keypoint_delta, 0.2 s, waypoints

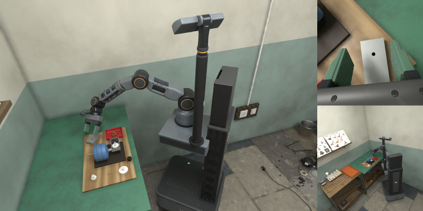R -480 840 977, -23 69 -68, -95 0 32, 60. Base. Camera 931, -3 56 83, 100 6 0

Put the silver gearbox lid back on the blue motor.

R500507500499501501499500501 B500500500
